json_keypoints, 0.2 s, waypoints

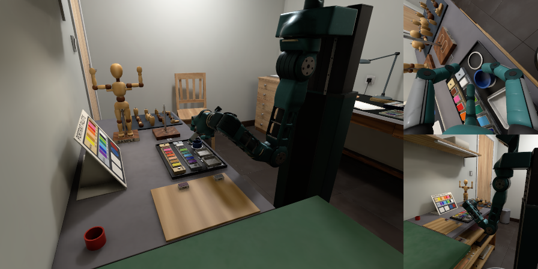R 347 -254 864, 0 -73 -68, -1 68 -73, 50, tips 0 -33 152, 29 17 152, -29 17 152. Base. Camera 795 501 1215, -50 -78 -37, -84 54 -1
{"arm": {"points": [347.0, -166.4, 946.0, 347.2, -277.8, 889.3, 346.8, -230.0, 838.4], "thumb": [0.0, -32.9, 152.5], "index": [28.7, 16.6, 152.2], "middle": [-29.0, 16.8, 151.9]}, "base": [0.0, 0.0, 0.000]}

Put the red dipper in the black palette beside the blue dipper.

{"arm": {"points": [350.7, -160.7, 963.6, 358.7, -271.2, 905.9, 355.0, -223.3, 855.6], "thumb": [0.0, -33.0, 152.4], "index": [28.6, 16.5, 152.1], "middle": [-29.2, 16.8, 151.9]}}
